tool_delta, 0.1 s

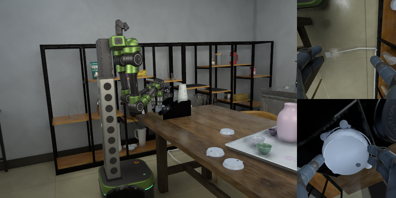R 94 423 2074, 0 100 0, -11 0 -99, 77, tips 0 -49 146, 12 44 147, -12 45 147. L 26 492 2467, 0 100 0, -15 0 99, 88, tips 0 53 146, 12 -52 147, -12 -52 147. Base. Camera 1276, -1 17 99, 100 5 0

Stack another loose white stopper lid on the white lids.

R499500502500500500485t500508500i500493500m500494500 L500500500500500500501t500500500i500500500m500500500 B500500500
